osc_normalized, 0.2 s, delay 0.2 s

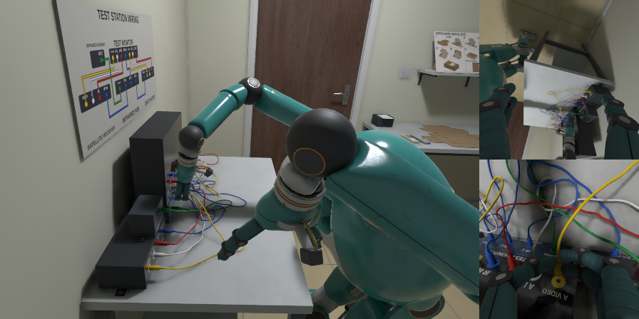R 589 -102 111, 20 -26 -94, -8 96 -28, 4, tips 0 -12 130, 12 8 130, -12 9 132. L 350 386 298, 12 -41 -90, 96 26 1, 126, tips 0 75 145, 12 -74 147, -12 -74 147. Base. Camera 408 780 613, -1 -92 -38, -100 -1 4

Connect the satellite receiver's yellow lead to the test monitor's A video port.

[0.027, 0.001, -0.001, 0.000, 0.000, 0.000, 1.00, 0.000, 0.000, 0.000, 0.000, 0.000, 0.000, 0.000, 0.000, 0.000, 0.000, 0.000, 0.000, 0.000, 0.000, 0.000, -1.00, 0.000, 0.000, 0.000, 0.000, 0.000, 0.000, 0.000, 0.000, 0.000, 0.000, 0.000, 0.000]
